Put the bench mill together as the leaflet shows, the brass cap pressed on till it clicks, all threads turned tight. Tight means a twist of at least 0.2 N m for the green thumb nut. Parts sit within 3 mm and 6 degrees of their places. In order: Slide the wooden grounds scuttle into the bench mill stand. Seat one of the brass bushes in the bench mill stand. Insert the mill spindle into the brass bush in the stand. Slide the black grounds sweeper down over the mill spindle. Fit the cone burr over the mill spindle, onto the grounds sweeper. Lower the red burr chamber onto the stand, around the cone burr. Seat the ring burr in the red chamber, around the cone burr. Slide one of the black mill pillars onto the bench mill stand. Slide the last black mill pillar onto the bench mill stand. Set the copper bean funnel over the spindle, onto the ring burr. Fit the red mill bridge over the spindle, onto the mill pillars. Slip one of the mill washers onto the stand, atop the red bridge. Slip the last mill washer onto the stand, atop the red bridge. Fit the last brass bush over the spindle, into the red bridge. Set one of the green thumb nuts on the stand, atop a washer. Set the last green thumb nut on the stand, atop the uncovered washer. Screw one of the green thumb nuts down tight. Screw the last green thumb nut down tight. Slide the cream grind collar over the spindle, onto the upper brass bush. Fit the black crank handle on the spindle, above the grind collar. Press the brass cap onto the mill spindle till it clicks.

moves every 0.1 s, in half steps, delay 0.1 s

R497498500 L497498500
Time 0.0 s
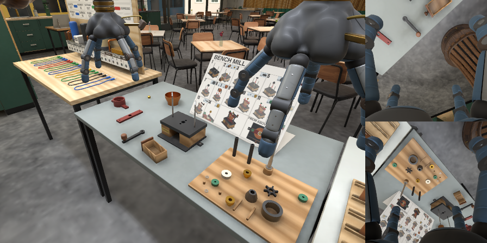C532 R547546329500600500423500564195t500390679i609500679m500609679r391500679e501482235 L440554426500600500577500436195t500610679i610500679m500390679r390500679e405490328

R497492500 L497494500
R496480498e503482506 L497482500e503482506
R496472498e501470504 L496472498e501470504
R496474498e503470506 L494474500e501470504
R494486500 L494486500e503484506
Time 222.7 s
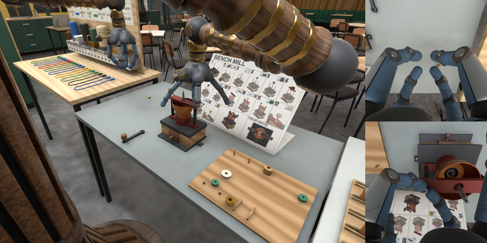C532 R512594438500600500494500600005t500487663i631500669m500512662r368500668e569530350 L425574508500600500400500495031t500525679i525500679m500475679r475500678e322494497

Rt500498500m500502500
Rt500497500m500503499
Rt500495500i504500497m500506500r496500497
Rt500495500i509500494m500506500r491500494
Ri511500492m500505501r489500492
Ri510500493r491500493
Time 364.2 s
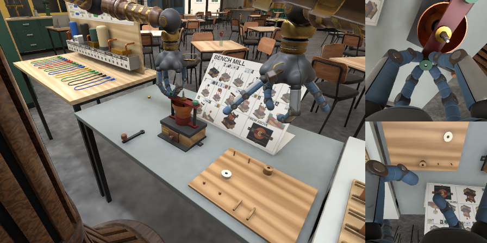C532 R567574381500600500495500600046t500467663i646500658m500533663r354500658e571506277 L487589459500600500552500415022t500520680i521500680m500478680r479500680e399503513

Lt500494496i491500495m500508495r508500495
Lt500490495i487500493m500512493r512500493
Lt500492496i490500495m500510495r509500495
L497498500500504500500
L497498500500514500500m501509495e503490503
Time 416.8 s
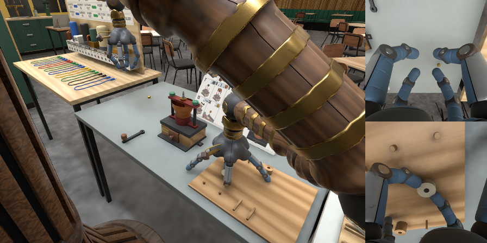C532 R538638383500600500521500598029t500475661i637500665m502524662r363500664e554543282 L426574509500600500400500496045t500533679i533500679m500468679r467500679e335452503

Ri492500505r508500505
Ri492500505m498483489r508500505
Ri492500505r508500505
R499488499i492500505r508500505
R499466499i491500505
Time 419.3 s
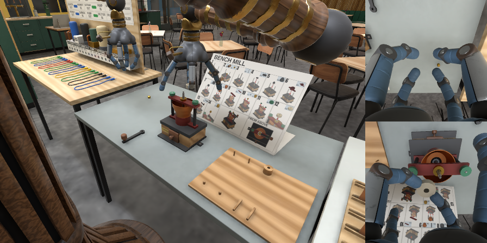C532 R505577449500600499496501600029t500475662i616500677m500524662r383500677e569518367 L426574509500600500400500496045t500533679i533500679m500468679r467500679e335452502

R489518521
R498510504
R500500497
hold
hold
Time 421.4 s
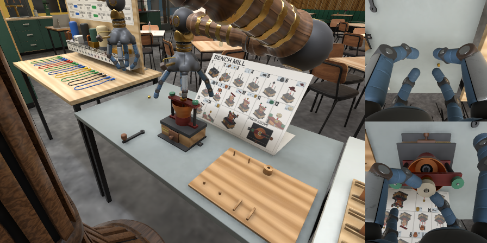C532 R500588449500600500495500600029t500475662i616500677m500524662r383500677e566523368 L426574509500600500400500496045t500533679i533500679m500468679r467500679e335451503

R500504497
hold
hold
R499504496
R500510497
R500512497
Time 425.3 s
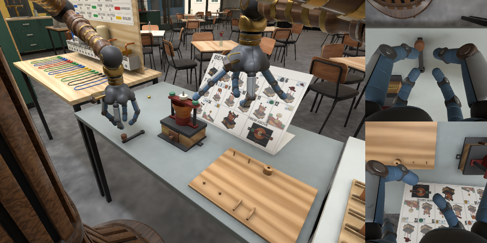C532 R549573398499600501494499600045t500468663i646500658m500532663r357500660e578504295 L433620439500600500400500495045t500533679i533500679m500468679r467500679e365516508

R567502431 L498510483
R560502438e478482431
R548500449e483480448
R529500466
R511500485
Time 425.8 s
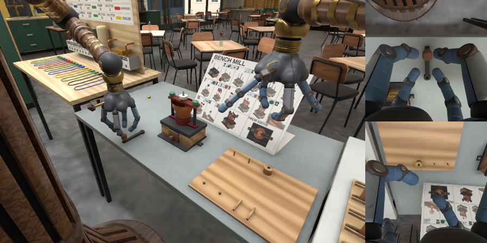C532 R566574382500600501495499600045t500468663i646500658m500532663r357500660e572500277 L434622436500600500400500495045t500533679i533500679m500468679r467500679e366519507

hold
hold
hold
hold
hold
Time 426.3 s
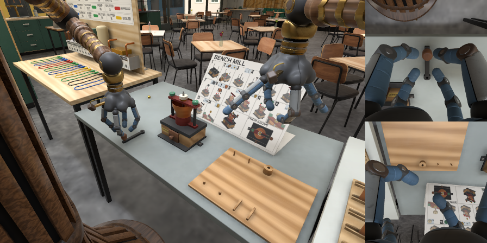C532 R567574381500600500495500600045t500468663i646500658m500532663r357500660e572500276 L434622436500600500400500495045t500533679i533500679m500468679r467500679e366519507

R496498501 L497500500
hold
hold
hold
L496514501
L494528503e504508496
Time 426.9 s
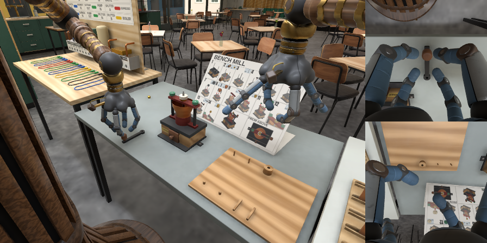C532 R567574381500600500495500600045t500468663i646500658m500532663r357500660e572500277 L433622436500600500400500495045t500533679i533500679m500468679r467500679e365519507

L496536501e505514493
L497538500e505516493
L497530500
L497520500
L497510500
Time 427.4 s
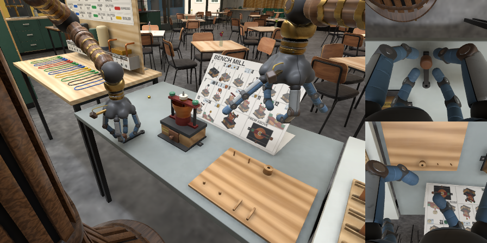C532 R567574381500600500495500600045t500468663i646500658m500532663r357500660e572500277 L433631436500600500400500495045t500533679i533500679m500468679r467500679e366523506

hold
L499500499
hold
Lt500497500i498500500m500502500r503500500
Lt500495500i495500500m500505500r506500500
Lt500495500
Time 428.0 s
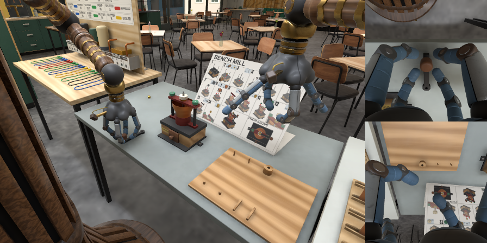C532 R567574381500600500495500600045t500468663i646500658m500532663r357500660e572500277 L433632436500600500400500495043t500531679i532500679m500468679r468500679e366523506

Lt500495500i495500500m500505500r506500500
Lt500495500i495500500m500505500r506500500
Lt500495500i495500500m500505500r506500500
Lt500495500i495500500m500505500r506500500
Lt500495500i495500500m500505500r506500500
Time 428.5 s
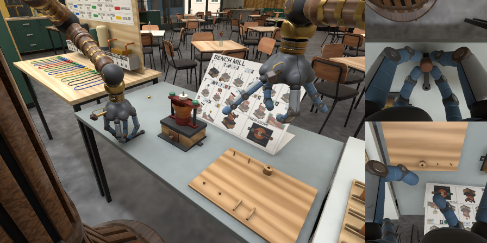C532 R567574381500600500495500600045t500468663i646500658m500532663r357500660e572500277 L433632436500600500400500495028t500523679i525500679m500476679r477500679e366523506

Lt500495500i495500500m500505500r506500500
Lt500499500i497500500m500506500r502500499
Lt500491495i487500493m500513493r514500492
Lt500482488i474500483m500525483r527500482
Lt500475483i465500475m500534474r536500474
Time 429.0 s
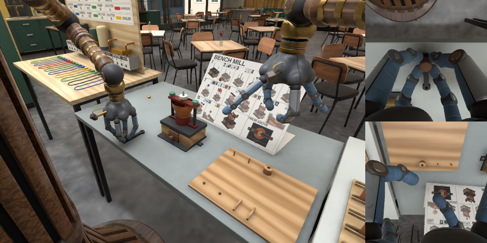C532 R567574381500600500495500600045t500468663i646500658m500532663r357500660e572500277 L433632436500600500400500495020t500520679i521500679m500480679r481500679e366523506

Lm500534476r535500475
Lt500477486m500533477
Li467500478
hold
L497494500
L499474499
L504452496501496499500
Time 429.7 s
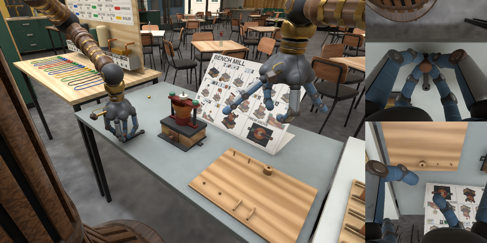C532 R567574381500600500495500600045t500468663i646500658m500532663r357500660e572500277 L433630436500600500400500495018t500518678i520500678m500480678r482500678e366522506

L526436487500478500500
L551428476500460500500
L568428468501452501500
R499498499 L574430466501448501500e560564474
L576432464500446500500e568566468
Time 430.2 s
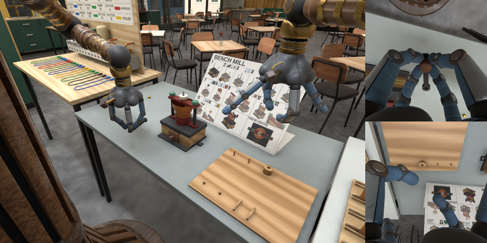C532 R567574381500600500495500600045t500468663i646500658m500532663r357500660e572500277 L447611430500600500408500460018t500518678i520500678m500480678r482500678e373531502

L576432464501446499500e574568463
L575432467501446499500e594544473
L578434470501446499500e616494498
L582436478501448499500e629450516
L586436485500450500500e628422523
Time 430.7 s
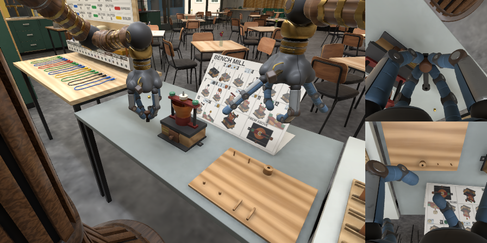C532 R567574381500600500495500600045t500468663i646500658m500532663r357500660e572500277 L469593422500600501439500421018t500518678i520500678m500480678r482500678e401535499

L588440493499452499500e610422517
L591442502500456497500e593424511
L591446512500460497500e575440503
L589450522499462499500e557466492
L589456530499466499500e546478488
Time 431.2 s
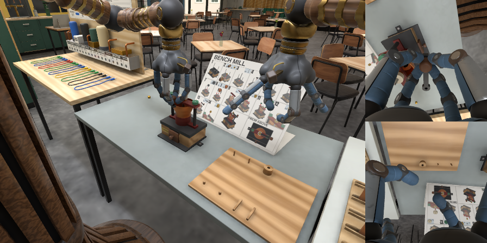C532 R567574381500600500495500600045t500468663i646500658m500532663r357500660e572500277 L495578424499600500477500403018t500518678i520500678m500480678r482500678e425518500

L590460538500470497500e544474490
L589462539500472497500e545476487
L584466537500472497500e543480485
L562490527501480499500e533488486
L537512518501488499500
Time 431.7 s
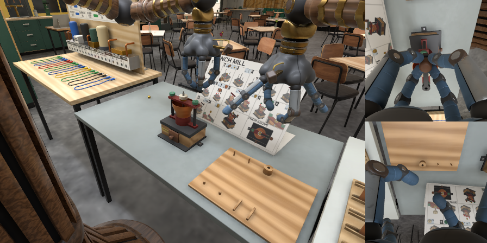C532 R567574381500600500495500600045t500468663i646500658m500532663r357500660e572500277 L518570433499600500502500400018t500518678i520500678m500480678r482500678e437513497

L515512508500494497500
Li467500477r534501476
hold
hold
L492508491504502502500
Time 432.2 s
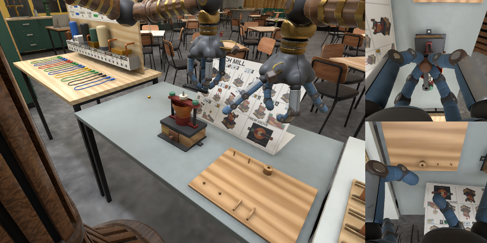C532 R567574381500600500495500600045t500468663i646500658m500532663r357500660e572500277 L520571434500600500505500400018t500518678i520500678m500480678r482500678e437513496

L488518484507506505500
L487522479508508506500
L487520482507506507500
L491516490504504504500
L496514496
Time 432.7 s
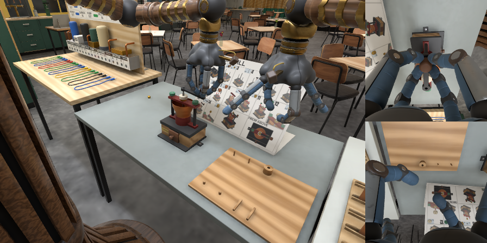C532 R567574381500600500495499600045t500468663i646500658m500532663r357500660e572500277 L518577430495600506500506400018t500518678i520500678m500480678r482500678e441514493

L497512500
L497512500
L497508500
hold
L497500500
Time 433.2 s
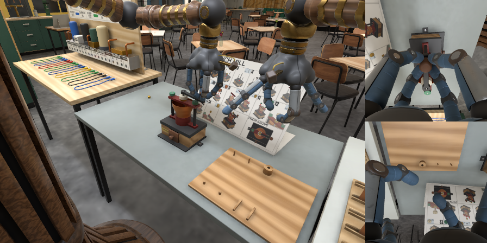C532 R567574381500600500495500600045t500468663i646500658m500532663r357500660e572500277 L518580430495600506500506400018t500518678i520500678m500480678r482500678e441516493

L496500501
L494498503
Le501494501
L496496501
L494496500497500497500
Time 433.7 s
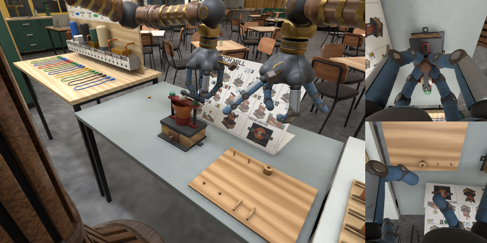C532 R567574381500600500495500600045t500468663i646500658m500532663r357500660e572500277 L518580431495600506500506400018t500518678i520500678m500480678r482500678e441515493

L494494500496500496500
L496494501495500494500
hold
hold
hold
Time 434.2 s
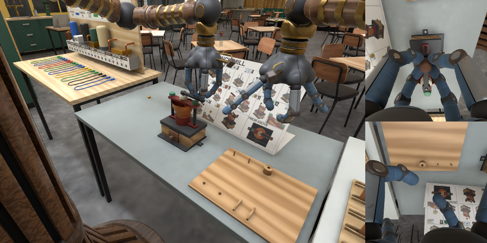C532 R567574381500600500495500600045t500468663i646500658m500532663r357500660e572500277 L517579431498600502500502400018t500518678i520500678m500480678r482500678e438517495

L505500509499486499500
L512502519499472499500
L513502523499466499500e496508498
L512502519499472499500e497504500
L497500503499498499500e499500501
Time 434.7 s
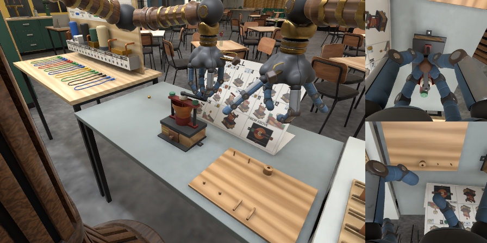C532 R567574381500600500495500600045t500468663i646500658m500532663r357500660e572500277 L521580435499600501521501402018t500518678i520500678m500480678r482500678e437518494

L481498485500524497500e498494504
L476498476501536499500
L474498475500536500500
L474500475500536500500
L478500482500532500500
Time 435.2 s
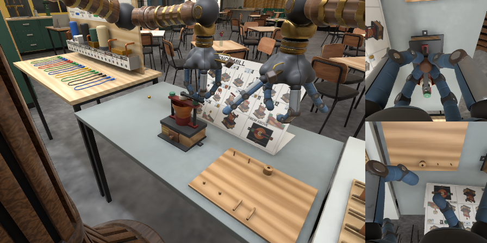C532 R567574381500600500495499600045t500468663i646500658m500532663r357500660e572500277 L516580429500600501492501400018t500518678i520500678m500480678r482500678e436517495

L492500494499510501500
L508500509499484501500
L516500515500474500500e506502495
L515502514501474501500e509500495
L509506508504484504500e520496490
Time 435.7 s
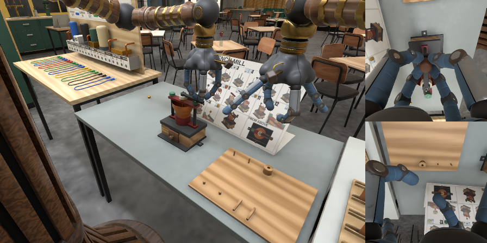C532 R567574381500600500495500600045t500468663i646500658m500532663r357500660e572500277 L518581431499600501501501400018t500518678i520500678m500480678r482500678e437518495

L504510499509494508500
L500506497
hold
L496500501500500500500i467501477m500534476r533501477
hold
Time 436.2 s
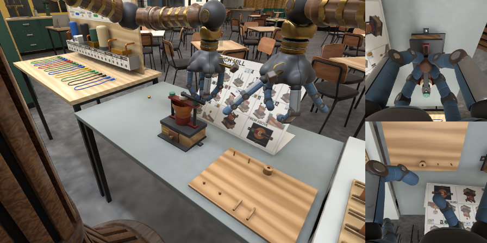C532 R567574381500600500495500600045t500468663i646500658m500532663r357500660e572500277 L518582431495600505504506400018t500518678i520500678m500481678r482500678e441517493

Lt500482490i474501484m500526484r526501484
Lt500494496i491500495m500509495r509500495
Lt500501500i500499500m500499500r499500500
Li501500500m500499500r499500500
Lt500501500i501500500m500498500r498500500
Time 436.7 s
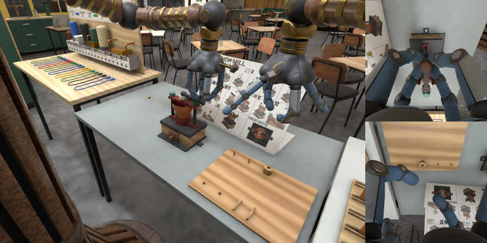C532 R567574381500600500495500600045t500468663i646500658m500532663r357500660e572500277 L518582431495600505504506400022t500521679i522500679m500479679r480500679e441517493

Lt500502499i502500499m500498499
Lt500505499i505500499m500495499r493500499
Lt500507500i507500500m500494500r492500500
Lt500505501i505500501r494500500
Li502500501m500498501
hold
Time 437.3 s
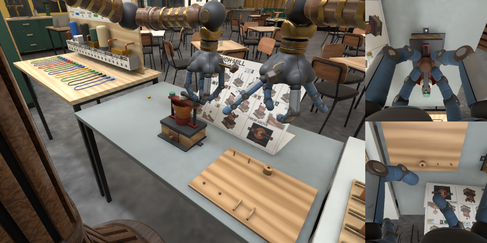C532 R567574381500600500495500600045t500468663i646500658m500532663r357500660e572500277 L518582431495600505504505400036t500528679i528500679m500472679r472500679e441517493

Li499500500
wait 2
L497474500
L497450500e511474503
L496440498e515448511
L496446498e516436512
L497466500e511460506
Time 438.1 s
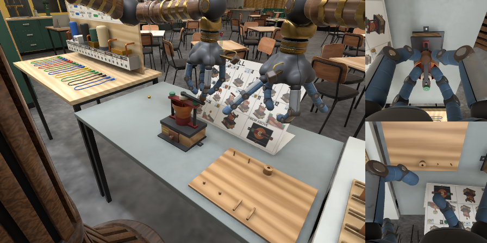C532 R567574381500600500495500600045t500468663i646500658m500532663r357500660e572500277 L518572431495600505504506400036t500528679i528500679m500473679r472500679e443507495

Le506488500
hold
hold
Li501500500m500499500r499500501
Lt500512504i517500506m500488504r483500506
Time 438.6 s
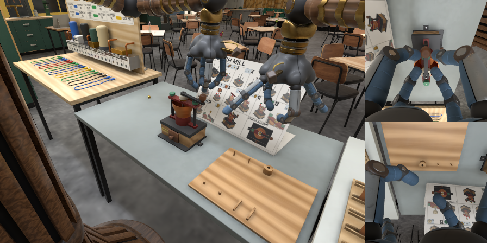C532 R567574381500600500495500600045t500468663i646500658m500532663r357500660e572500277 L518570431495600505504506400036t500528679i528500679m500473679r472500679e443505495

Lt500538508i556500508m500461508r444500508
L497498500t500559505i595500492m500435504r405500492
Lt500564497i594500477m500432497r406500477
Lt500544493i561500476m500452492r439500475
Lt500526493i527500484r473500484
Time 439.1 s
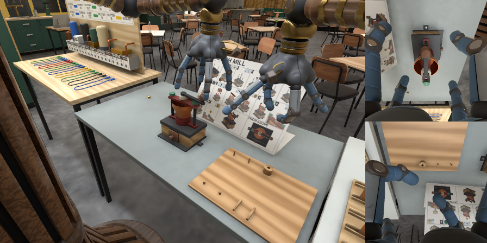C532 R567574381500600500495500600045t500468663i646500658m500532663r357500660e572500277 L518570431495600505504505400169t500594684i624500673m500405684r376500673e443505495

Li515500489r485500489
hold
Lt500497500m500501499
Lt500488504m500514504r498500498
Lt500476507m500515504
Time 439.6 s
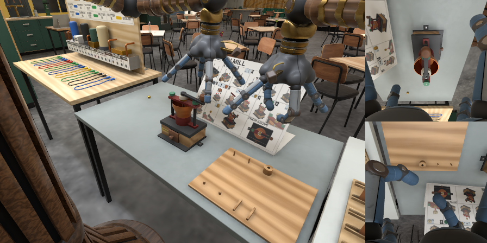C532 R567574381500600500495500600045t500468663i646500658m500532663r357500660e572500277 L518570431495600505504505400195t500609679i645500658m500392679r355500658e443505495

Lt500476506m500515504
Lt500476505m500515503
Lt500476503m500516503
Lt500476501m500516502
Lt500476499m500516501
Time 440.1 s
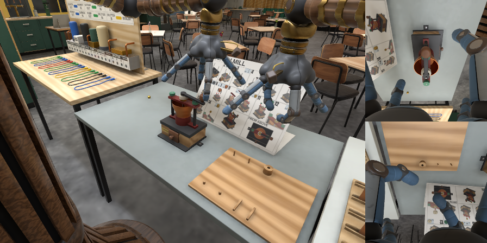C532 R567574381500600500495500600045t500468663i646500658m500532663r357500660e572500277 L518570431495600505504505400135t500571688i646500658m500416685r354500658e443505495

Lt500476498m500516501
Lt500475496m500515500
Lt500474493m500515499
Lt500481493m500515499
Lm500515498
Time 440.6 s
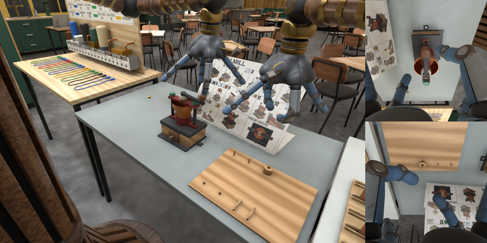C532 R567574381500600500495500600045t500468663i646500658m500532663r357500660e572500277 L518570431495600505504505400072t500531682i646500658m500439685r354500658e443505495

Lt500504498m500514493
L494480505500502500500t500513491m500515485
L489460512500504500500t500508486m500515480
L472466538500510500500t500502485m500510485
L455490567499518501500t500495492m500510493e437490540
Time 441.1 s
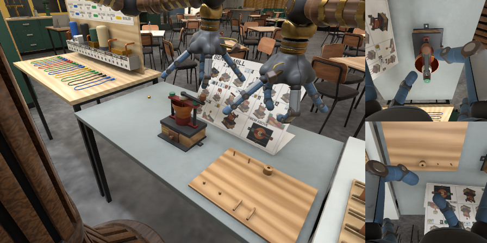C532 R567574381500600501495499600045t500468663i646500658m500532663r357500660e572500277 L517564433495600505501505400051t500535668i646500658m500464667r354500658e440503498

L446514583497522500500t500493497m500511498e417498545
L444530588497524500500m500506500e414504539
L446536586497524500500t500496500m500506500
L447536585499522501500t500497500m500503500
L446536583499522501500t500496500e418506522
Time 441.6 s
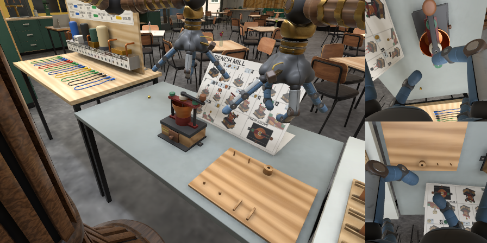C532 R567574381500600500495499600045t500468663i646500658m500532663r357500660e572500277 L503571456496600504480503402033t500527663i646500658m500475663r354500658e415504509

L446536583500522500500t500504499i499500501m500505497r501500501e417500521
L447536585499522499500t500498500i500500499m500500499r500500499e416502517
L446536586499524499500m500499500r500500499e419502511
L446536586500524500500i501500499r499500499e422500508
L444536585500522500500e429500505
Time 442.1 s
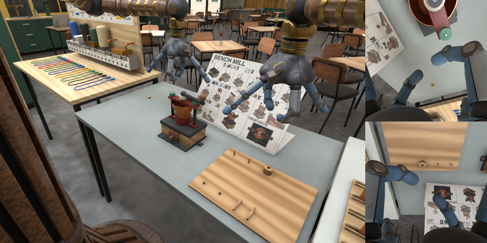C532 R567574381500600501495499600045t500468663i646500658m500532663r357500660e572500277 L489581480497600503458502409028t500524663i645500658m500477662r355500658e391505513

L446536583499522501500e430500503
L447534585497522500500e433498501
L447534585499522499500e439498498
L446536586501522499500e444496497
L444536585500522500500
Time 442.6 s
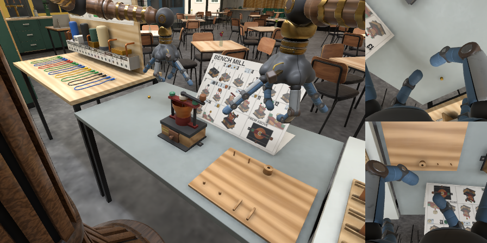C532 R567574381500600501495499600045t500468663i646500658m500532663r357500660e572500276 L475592503498600502439500421028t500524663i646500657m500476663r354500657e372504513

L446536583500522500500
L446536583499524499500
L447536585499524499500e465500494
L447536585501522499500e475498496
L447536585501522499500e479504495
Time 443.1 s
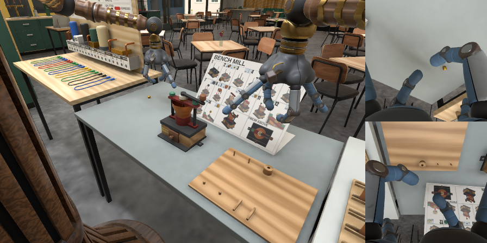C532 R567574381500600500495500600045t500468663i646500658m500532663r357500660e572500277 L461602527499600501423499437028t500524663i646500657m500476663r354500657e361504511

L447536582500522500500e483510493
L449534584501522499500e490510495
L447536585501524499500e495508497
L447538582501522499500e500512497
L460554560501516499500e512528495
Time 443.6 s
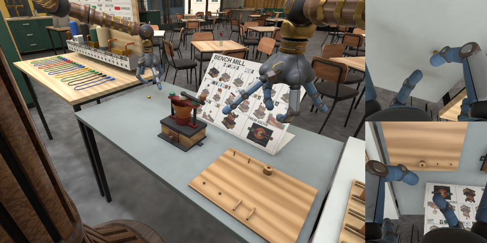C532 R567574381500600500495500600045t500468663i646500658m500532663r357500660e572500277 L447613551500600500411500455028t500524663i646500657m500476663r354500657e357507510

L475574535501510499500e523542493
L491578514e527546492
L497564503e526538493
L502536496e521526497
L502512496
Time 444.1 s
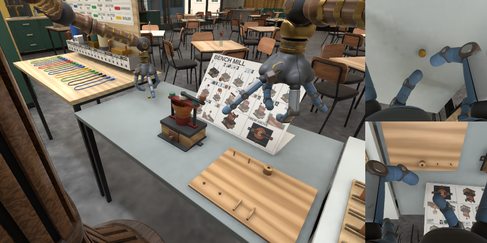C532 R567574381500600500495500600045t500468663i646500658m500532663r357500660e572500277 L442631558500600499408500461028t500524663i646500657m500476663r354500657e362516508

hold
hold
hold
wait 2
L500496497
hold
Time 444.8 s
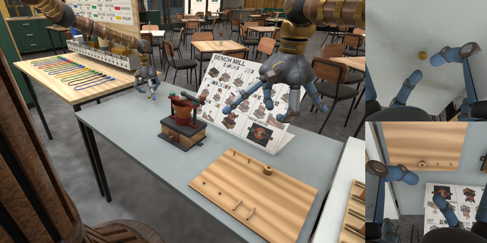C532 R567574381500600500495500600045t500468663i646500658m500532663r357500660e572500277 L442631558500600500408500461028t500524663i646500657m500476663r354500657e361516508

hold
hold
L505516493
L509532486
L506536489
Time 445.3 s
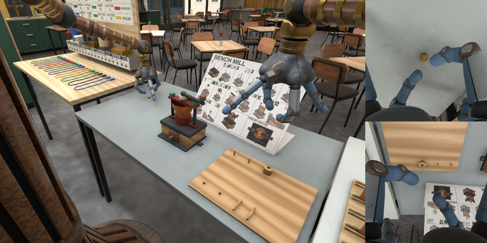C532 R566574381500600500495500600045t500468663i646500658m500532663r357500660e572500277 L443635557500600500408500461028t500524663i646500657m500476663r354500657e363519507

L502528496
L499516499
hold
hold
hold
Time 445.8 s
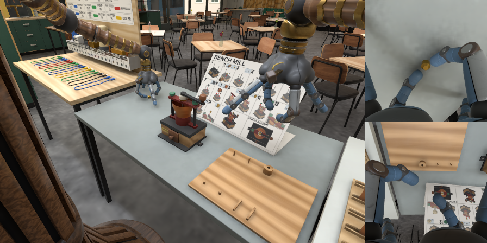C532 R566574381500600500495500600045t500468663i646500658m500532663r357500660e572500277 L444639556500600500408500461028t500524663i646500657m500476663r354500657e364521506

Lt500495500m500505500
hold
Lt500495500m500505500
Lt500495500m500505500
Lt500495500m500505500
Lt500495500m500505500
